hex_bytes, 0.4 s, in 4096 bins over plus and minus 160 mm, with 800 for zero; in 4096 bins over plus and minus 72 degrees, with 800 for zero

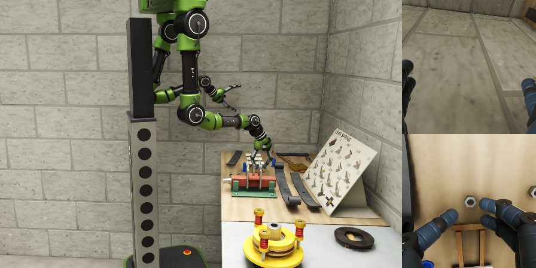R 311 540 1592, -5 100 0, -100 -5 0, 26, tips 0 -22 146, 12 21 147, -12 21 147. L 216 234 1968, 95 14 29, -14 99 -4, 126, tips 0 75 145, 12 -74 147, -12 -74 147. Base. Camera 1435, 0 23 97, 100 -1 0

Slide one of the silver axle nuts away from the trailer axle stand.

7F17FC97E80680C6B7CB2800800800800800800800800800800800800800800800000800800800800800800800800800800800800
